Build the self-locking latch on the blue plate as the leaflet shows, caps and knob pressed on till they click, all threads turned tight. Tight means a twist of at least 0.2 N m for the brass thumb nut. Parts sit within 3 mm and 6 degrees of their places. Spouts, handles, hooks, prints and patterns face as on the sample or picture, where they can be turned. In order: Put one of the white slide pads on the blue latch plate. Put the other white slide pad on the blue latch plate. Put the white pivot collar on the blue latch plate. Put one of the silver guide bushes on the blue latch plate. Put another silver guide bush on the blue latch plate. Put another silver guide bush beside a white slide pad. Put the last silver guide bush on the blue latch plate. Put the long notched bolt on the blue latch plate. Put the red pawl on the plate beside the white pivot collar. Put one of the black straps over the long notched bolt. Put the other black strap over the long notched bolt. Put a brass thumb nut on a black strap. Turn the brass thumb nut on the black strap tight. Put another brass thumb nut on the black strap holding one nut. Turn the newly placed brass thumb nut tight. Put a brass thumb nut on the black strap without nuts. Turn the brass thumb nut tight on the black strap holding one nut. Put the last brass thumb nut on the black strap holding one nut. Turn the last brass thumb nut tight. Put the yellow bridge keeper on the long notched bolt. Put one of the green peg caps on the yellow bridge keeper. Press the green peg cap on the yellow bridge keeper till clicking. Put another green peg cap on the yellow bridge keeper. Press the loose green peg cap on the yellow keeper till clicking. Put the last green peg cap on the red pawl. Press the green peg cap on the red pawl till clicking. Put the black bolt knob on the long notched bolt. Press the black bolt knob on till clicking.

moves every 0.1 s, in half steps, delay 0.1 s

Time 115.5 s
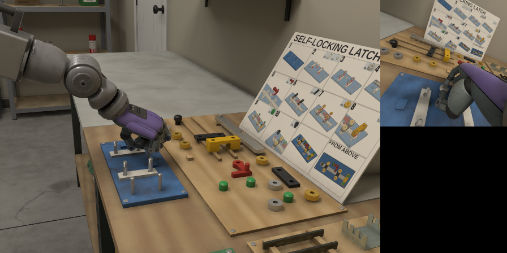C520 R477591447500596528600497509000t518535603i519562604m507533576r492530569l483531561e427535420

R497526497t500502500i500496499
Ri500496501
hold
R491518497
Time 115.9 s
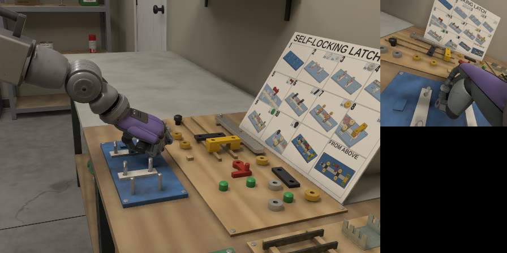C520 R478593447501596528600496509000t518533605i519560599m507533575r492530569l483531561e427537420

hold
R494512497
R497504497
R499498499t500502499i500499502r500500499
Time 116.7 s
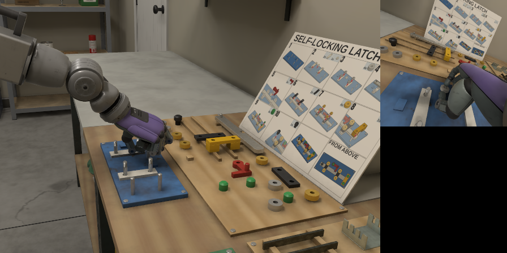C520 R477592447500596527600497509000t518532605i519561600m507533575r492530570l483531561e428536420

R497496497t500498500i500501500
Rt500495500i499505500m500500501r499500500l500500501
Rt499492500i498510503m500500505r500501503l499501505
Ri498509504m500502507
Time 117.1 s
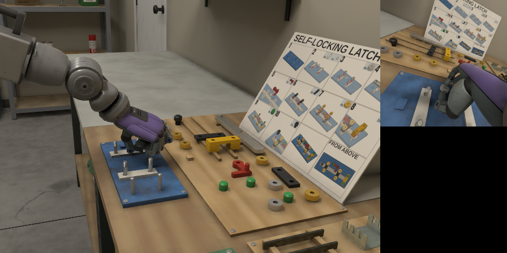C520 R477592447500596527600498509005t518529605i519565600m507533576r492530570l483531561e427536420

Ri499504504m500502507r500501503
Rm500503507r499501503l500501502
Rm500501504r499501503l500501502
Ri500500501m500501503r499501503l500501502
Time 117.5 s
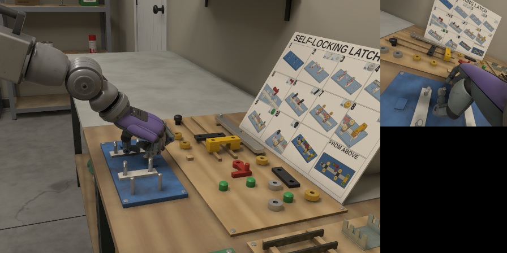C520 R477592447500596527600498509014t517524604i517571605m507535583r492531574l482531566e427536420

R499496499l500501502
R499486499m500501501r500500502l500501502
R499470499t500501500l500500502
R499448499
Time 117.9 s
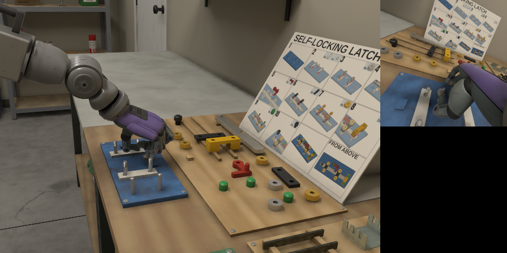C520 R477590447500596527600498509015t517523604i517571606m507536586r491532577l482533568e427535420

R500430500l500500502
R499436499
R499454499
R499476499
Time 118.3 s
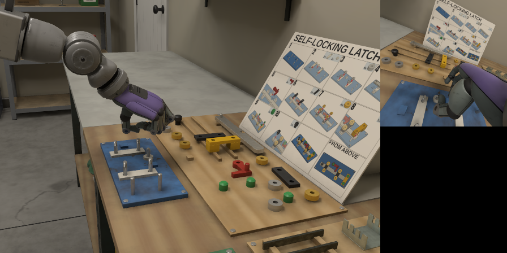C520 R477579447500596527600498509015t517524604i517571606m507537586r491532578l482532570e427526420

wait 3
Rt500499500i500501501m499500501
Rt501494507i500508509m499505508
Rt501483515i500519514m498524529
Rt499472516i502527512m498545534
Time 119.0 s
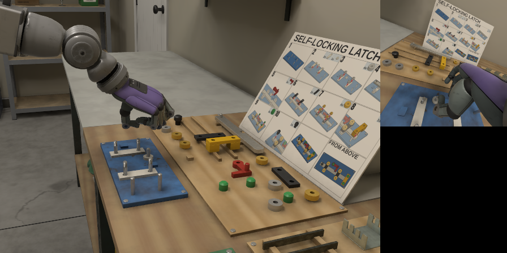C520 R477577447500596527600498509017t517523606i517573608m506537588r491532578l482533570e426524420

Rt498472511i505524505m501555527
Ri506514500m502548511
Ri505506499m502529502
Rt500497500
